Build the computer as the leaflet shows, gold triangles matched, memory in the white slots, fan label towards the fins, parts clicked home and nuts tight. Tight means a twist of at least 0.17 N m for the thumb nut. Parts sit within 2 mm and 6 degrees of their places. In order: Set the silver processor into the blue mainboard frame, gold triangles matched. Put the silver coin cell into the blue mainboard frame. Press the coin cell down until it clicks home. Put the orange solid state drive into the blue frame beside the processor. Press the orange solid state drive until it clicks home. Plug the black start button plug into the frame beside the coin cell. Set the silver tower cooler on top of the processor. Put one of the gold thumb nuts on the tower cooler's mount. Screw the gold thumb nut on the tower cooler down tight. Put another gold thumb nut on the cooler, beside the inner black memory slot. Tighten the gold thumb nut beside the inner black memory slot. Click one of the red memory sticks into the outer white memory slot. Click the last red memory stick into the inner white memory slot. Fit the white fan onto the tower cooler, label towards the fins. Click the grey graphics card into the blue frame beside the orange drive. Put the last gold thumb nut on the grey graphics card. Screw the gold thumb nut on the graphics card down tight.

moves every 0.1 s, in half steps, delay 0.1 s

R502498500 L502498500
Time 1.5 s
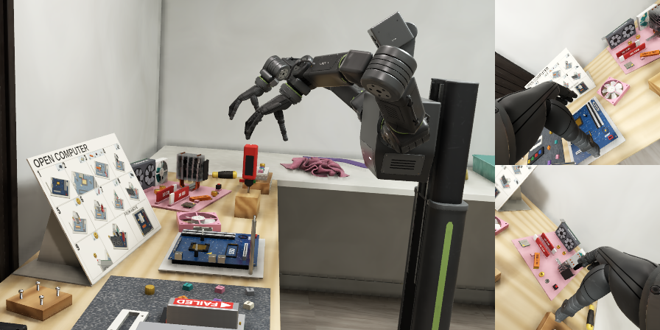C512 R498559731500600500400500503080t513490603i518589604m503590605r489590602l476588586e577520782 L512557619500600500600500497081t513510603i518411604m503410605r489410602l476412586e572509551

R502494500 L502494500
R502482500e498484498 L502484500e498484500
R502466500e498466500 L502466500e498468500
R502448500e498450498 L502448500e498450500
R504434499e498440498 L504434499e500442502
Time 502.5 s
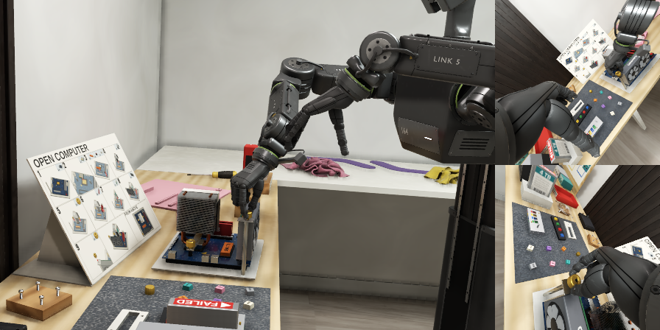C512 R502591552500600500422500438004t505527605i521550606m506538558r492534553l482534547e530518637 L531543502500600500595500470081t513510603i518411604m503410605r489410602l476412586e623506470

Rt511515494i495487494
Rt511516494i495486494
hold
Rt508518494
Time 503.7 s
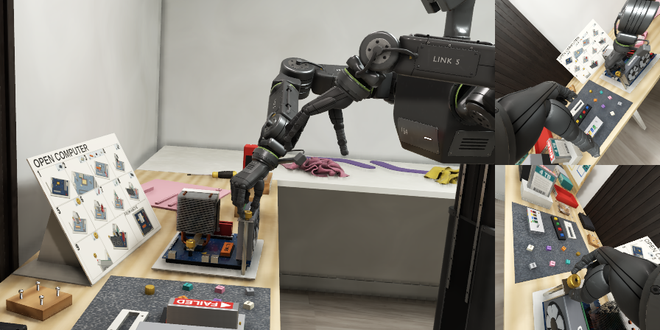C512 R502592552500600500422500438012t503523605i521556606m506538558r492534553l482534547e530518637 L531543502500600500595500470081t513510603i518411604m503410605r489410602l476412586e623506470

Rt504511499i499489498
Rt511515498i493485496
Rt512515497i493485495
Rt513510499i494489496
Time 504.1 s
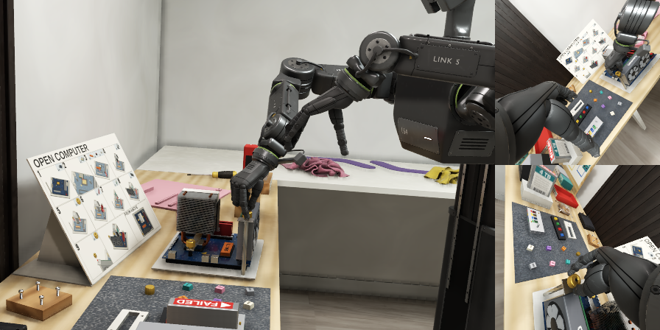C512 R502592552501600500422500438001t501530605i524549606m506538558r492534553l482534547e530518637 L531543502500600500595500470081t513510603i518411604m503410605r489410602l476412586e623506470

Rt513510498i495489495
Rt513511497i494489495
Rt513513495i495488494
Ri495487494
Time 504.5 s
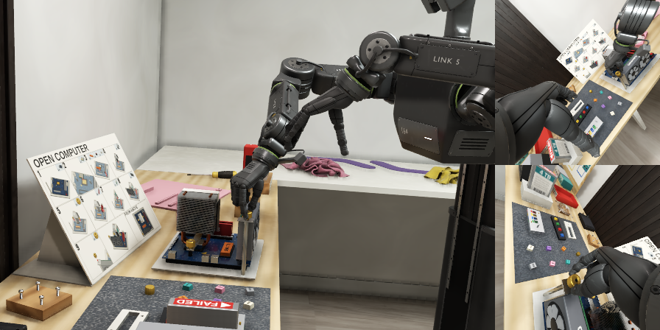C512 R502592552500600500422500438005t505527605i521551606m506538558r492534553l482534547e530518637 L531543502500600500595500470081t513510603i518411604m503410605r489410602l476412586e623506470

Rt511516494i496486494
Ri496485494
Rt509518493
hold
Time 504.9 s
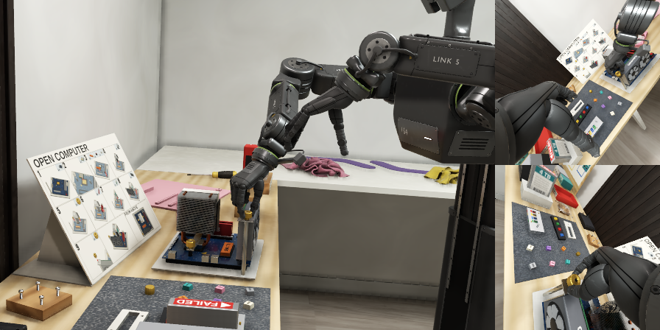C512 R501592552500600500422500438008t512525605i514553606m506538558r492534553l482534547e530518637 L530543502500600500595500470081t513510603i518411604m503410605r489410602l476412586e623506470

Rt501498499i500503500
Rt499495499i499505500
Rt498496500i500505500
Rt493498500i505502500
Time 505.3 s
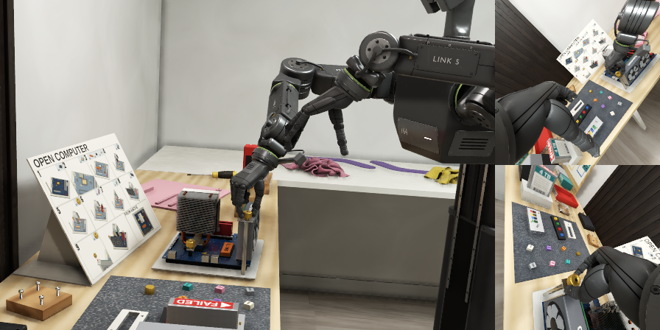C512 R502592552500600500422500438012t514522604i512557605m506538558r492534553l482534547e530518637 L531543502500600500595500470081t513510603i518411604m503410605r489410602l476412586e623506470

Rt488502500i510498500
Rt486506500i513494500
Rt490507500i509493500
Rt500510500i502491499
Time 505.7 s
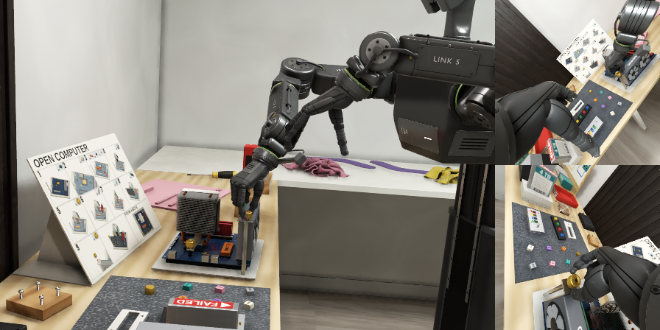C512 R502592552500600500422500438010t501524604i524555606m506538558r492534553l482534547e530518637 L531543502500600500595500470081t513510603i518411604m503410605r489410602l476412586e623506470

Rt509514498i495487496
Rt512515497i492484494
Rt514510499i494489496
Rt513509499
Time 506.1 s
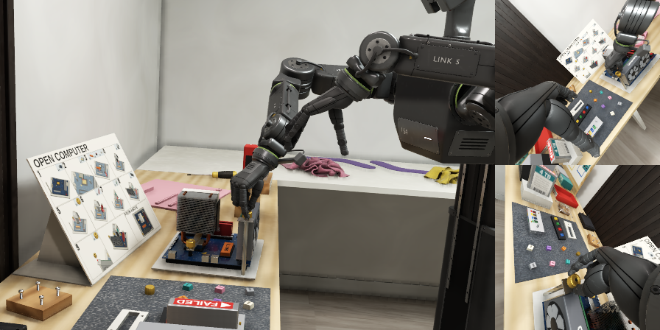C512 R502592552501600500422500438000t501531604i523549605m506538558r492534553l482534547e530518637 L531543502500600500595500470081t513510603i518411604m503410605r489410602l476412586e623506470

Rt514510497i495489495
Rt513512496i495488494
Rt512513495i494487494
Rt512514494
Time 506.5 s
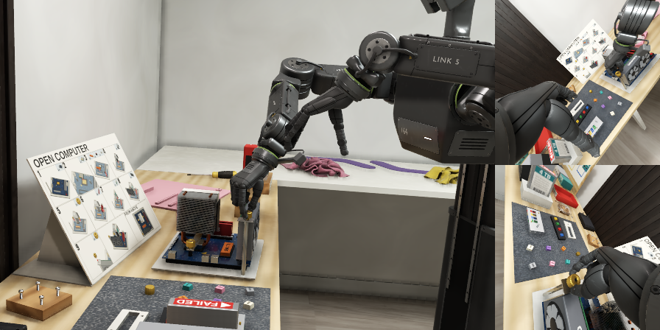C512 R501592553500600500422500438005t506527605i521551605m506538558r492534553l482534547e530518637 L530543502500600500595500470081t513510603i518411604m503410605r489410602l476412586e623506470

Rt511516494i495486494
hold
Ri499484495
Rt502499499i499501500
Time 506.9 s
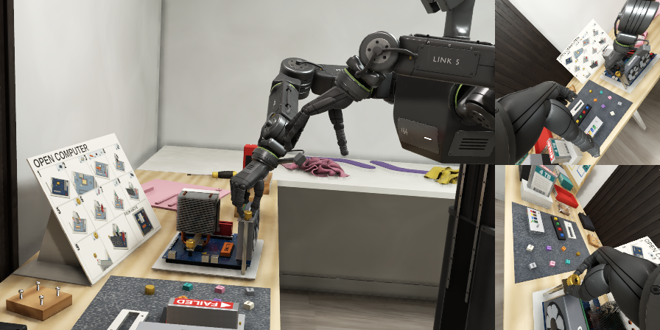C512 R501592552500600500422500438008t513525605i513553605m506538558r492534553l482534547e530518637 L531543502500600500595500470081t513510603i518411604m503410605r489410602l476412586e623506470

Rt501496499i500504500
Rt500495500i499504500
Rt496497500i503503500
Rt490500500i508500500
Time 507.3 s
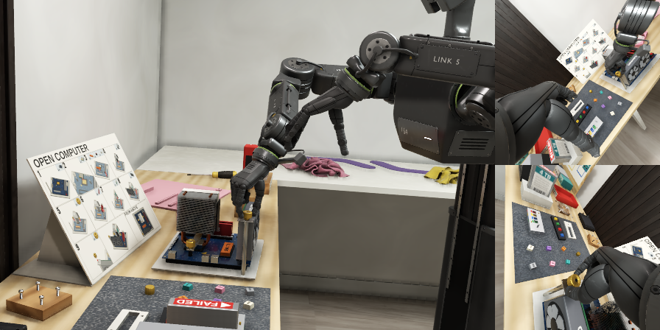C512 R502592552500600500422500438013t513521604i512557605m506538558r492534553l482534547e530518637 L531543502500600500595500470081t513510603i518411604m503410605r489410602l476412586e623506470

Rt486505500i512496500
Rt488507500i512494500
Rt496509500i505492499
Rt505512499i497488497
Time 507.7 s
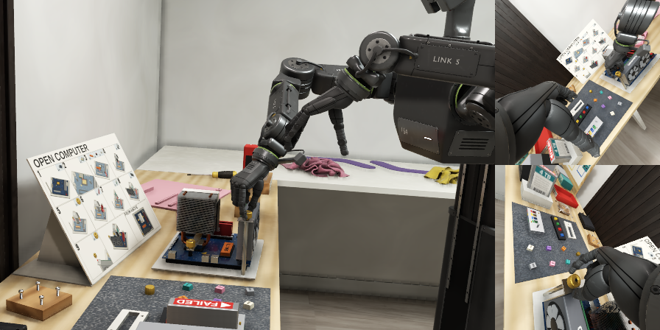C512 R502592552500600500422500438008t499525604i526554606m506538558r492534553l482534547e530518637 L531543502500600500595500470081t513510603i518411604m503410605r489410602l476412586e623506470

Rt512515498i493485495
Rt514510498i494488496
Ri494489496
hold
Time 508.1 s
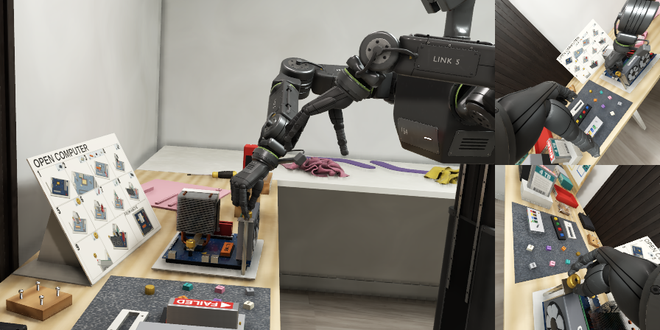C512 R501592553500600500422500438001t502530604i524549605m506538558r492534553l482534547e530518637 L531543502500600500595500470081t513510603i518411604m503410605r489410602l476412586e623506470

Rt512511497i494488495
Rt512513496
Rt512514495i495487494
Rt512516494
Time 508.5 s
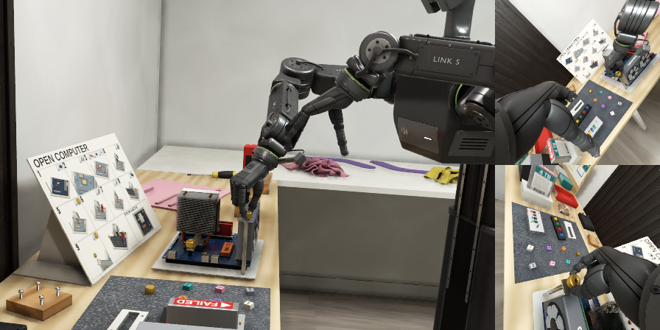C512 R501592552500600500422500438005t506527605i520551606m506538558r492534553l482534547e530518637 L531543502500600500595500470081t513510603i518411604m503410605r489410602l476412586e623506470

hold
hold
Rt503500500i497501500
Rt502497500i497503500
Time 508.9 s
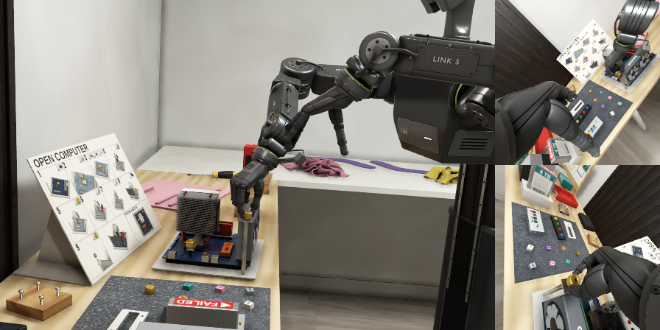C512 R501592553500600500422500438008t512525605i515553606m506538558r492534553l482534547e530518637 L530543502500600500595500470081t513510603i518411604m503410605r489410602l476412586e623506470

Rt502495500i497505500
Rt499497499i500503499
Rt493499499i506501499
Rt488503500i511497500
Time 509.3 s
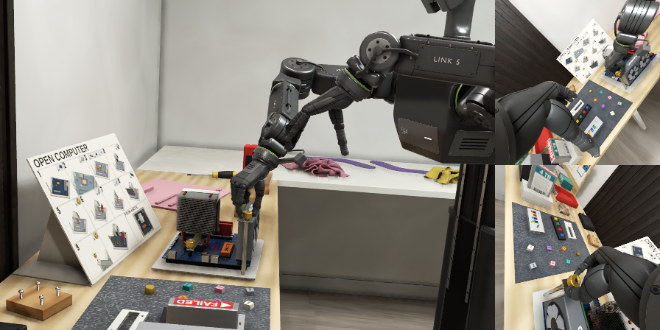C512 R502592552500600500422500438014t512521604i513558605m506538558r492534553l482534547e530518637 L531543502500600500595500470081t513510603i518411604m503410605r489410602l476412586e623506470

Rt487506500i513494500
Rt492508500i508493500
Rt501511499i500490498
Rt510514498i494486496
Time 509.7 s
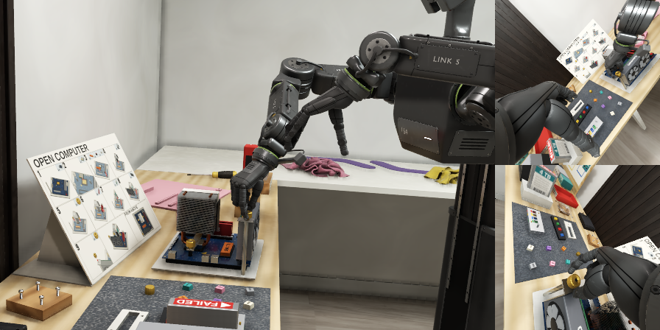C512 R502592552500600500422500438005t499527604i526552605m506538558r492534553l482534547e530518637 L531543502500600500595500470081t513510603i518411604m503410605r489410602l476412586e623506470

Rt512515497i492485495
Rt514509499i494489497
Rt513510498i494489496
Rt513511497
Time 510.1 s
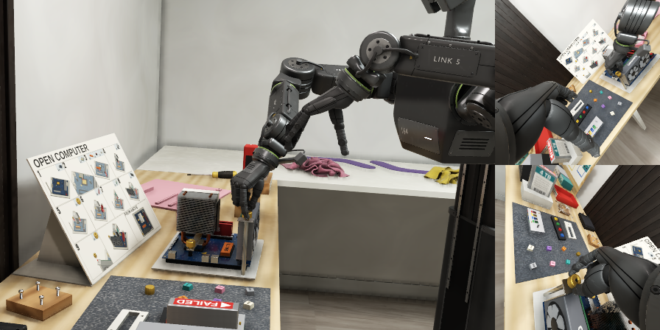C512 R502591552500600500422500438002t503529605i522549606m506538558r492534553l482534547e530518637 L531543502500600500595500470081t513510603i518411604m503410605r489410602l476412586e623506470

Rt512513496i495488494
Rt512514495i495487494
Rt511516494
hold
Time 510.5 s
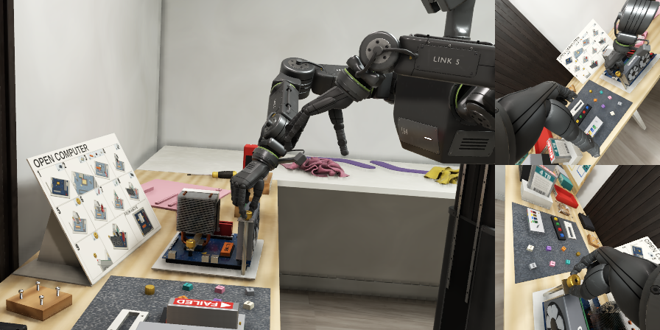C512 R501592552500600500422500438007t508526605i518552606m506538558r492534553l482534547e530518637 L531543502500600500595500470081t513510603i518411604m503410605r489410602l476412586e623506470

Rt509517493i499484494
hold
Rt502499500i497502500
Rt501496500i498505500
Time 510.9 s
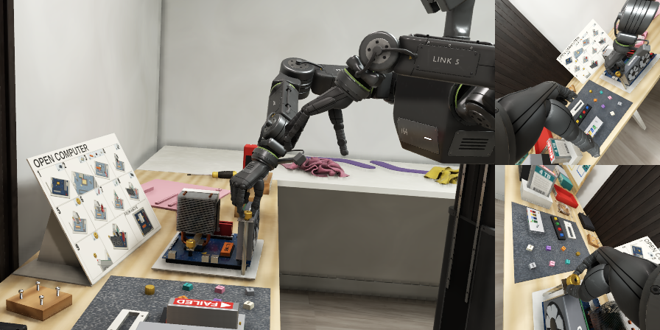C512 R501592553500600500422500438008t513525604i514553605m506538558r492534553l482534547e530518637 L530543502500600500595500470081t513510603i518411604m503410605r489410602l476412586e623506470

Rt499496500
Rt495497500i503503500
Rt489501500i509499500
Rt487505500i513495500
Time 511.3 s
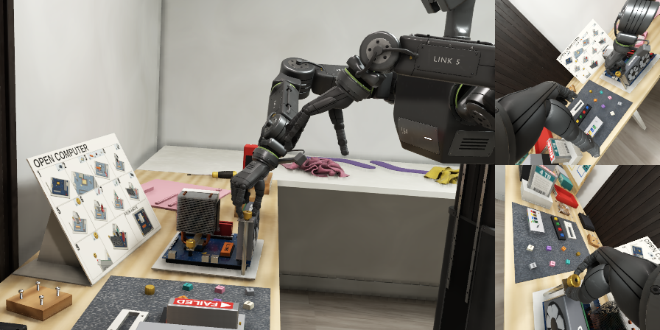C512 R502592552500600500422500438014t511521605i514558606m506538558r492534553l482534547e530518637 L531543502500600500595500470081t513510603i518411604m503410605r489410602l476412586e623506470

Rt489508500i510493500
Rt497509499i503491499
Rt507513499i496488497
Rt513515497i493485495
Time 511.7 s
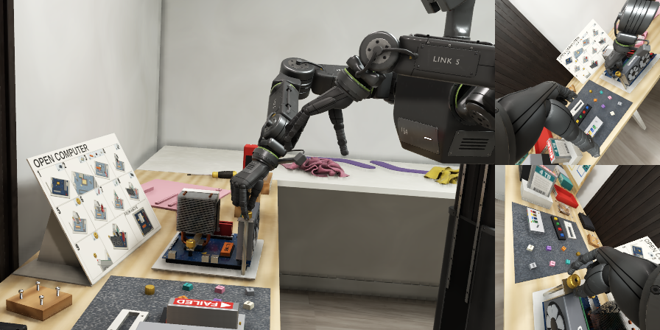C512 R502592552500600500422500438002t499529605i525550605m506538558r492534553l482534547e530518637 L531543502500600500595500470081t513510603i518411604m503410605r489410602l476412586e623506470

Rt514510499i494488496
Rt513509498
Rt513510497i494489495
Rt512512496
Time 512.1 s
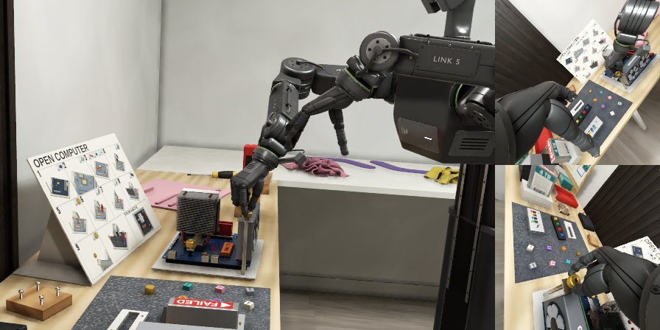C512 R502592552500600500422500438003t504528605i523549606m506538558r492534553l482534547e530518637 L531543502500600500595500470081t513510603i518411604m503410605r489410602l476412586e623506470

Rt512513495i494487494
Rt511515495
Rt511516494i496486494
Rt510517494
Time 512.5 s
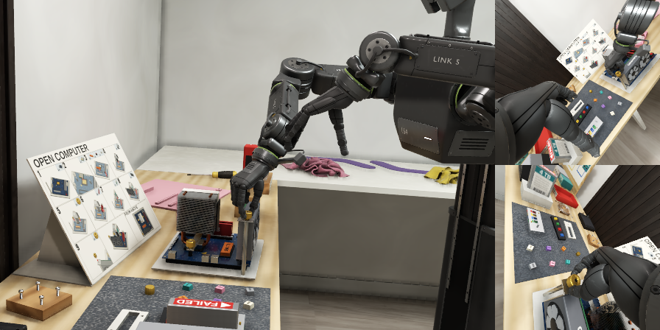C512 R501592552500600500422500438007t509525605i517552606m506538558r492534553l482534547e530518637 L531543502500600500595500470081t513510603i518411604m503410605r489410602l476412586e623506470

hold
Rt502500500i498501500
Rt500497500i498504500
Rt500496500i498505500
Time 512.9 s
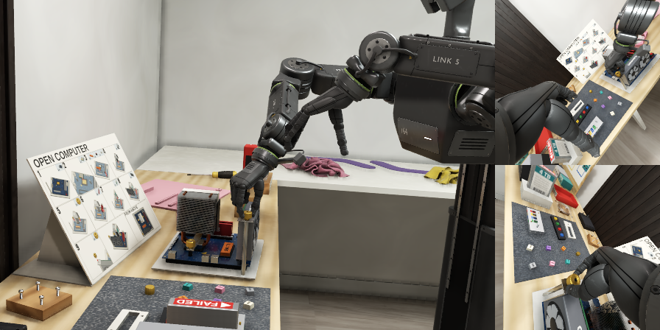C512 R501592553500600500422500438009t513524605i513555606m506538558r492534553l482534547e530518637 L531543502500600500595500470081t513510603i518411604m503410605r489410602l476412586e623506470

Rt497497499i501503499
Rt492499499i508500499
Rt487503500i512496500
Rt487506500i512494500
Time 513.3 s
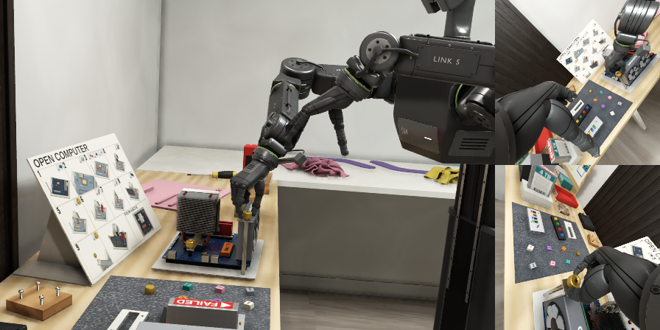C512 R502592552500600500422500438014t508521604i517558605m506538558r492534553l482534547e530518637 L531543502500600500595500470081t513510603i518411604m503410605r489410602l476412586e623506470

Rt494508500i506493500
Rt503512499i498489498
Rt511515498i493485496
Rt512515497i493485495
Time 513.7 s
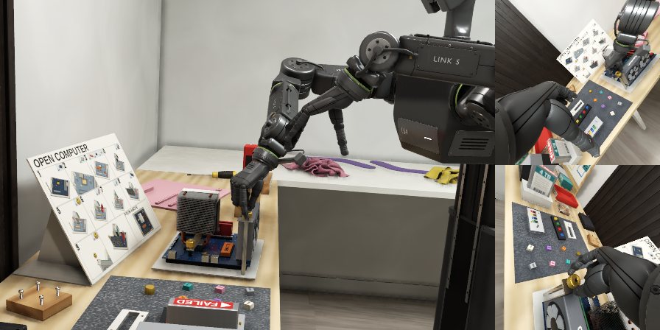C512 R502592552500600500422500438001t500529604i524549605m506538558r492534553l482534547e530518637 L531543502500600500595500470081t513510603i518411604m503410605r489410602l476412586e623506470

Rt513510498i494489496
Rt513510498
Rt513511497
Rt512513496i495488495
